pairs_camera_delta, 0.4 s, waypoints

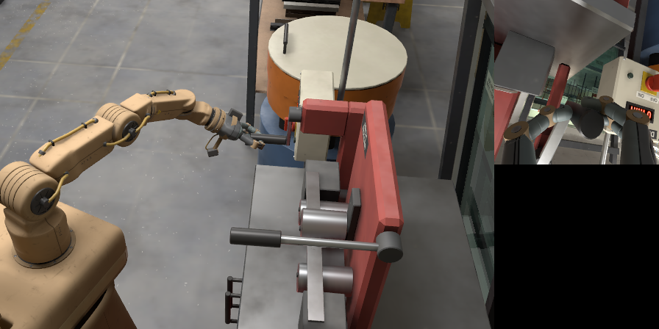R 39 -53 1425, 84 39 39, -22 -42 88, 13, tips 0 -12 107, 10 11 109, -10 21 110. Camera 1891, 3 -74 -67

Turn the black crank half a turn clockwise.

position x=+0 y=+5 z=-11 rotation rx=-6.2 ry=-0.4 rz=-0.7 grip=-13 thumb thumb_x=+0 thumb_y=+11 thumb_z=-5 index index_x=+0 index_y=-9 index_z=-6 middle middle_x=+0 middle_y=-18 middle_z=-10
